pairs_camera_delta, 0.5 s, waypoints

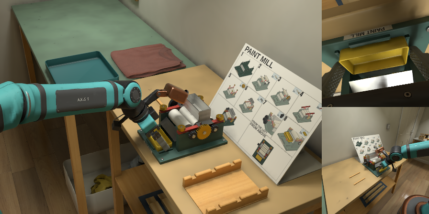R -10 100 1325, 44 61 66, -43 -50 75, 110. Camera 844, 1 -84 -55

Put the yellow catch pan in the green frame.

position x=-12 y=-43 z=-36 rotation rx=+0.1 ry=-0.1 rz=+0.0
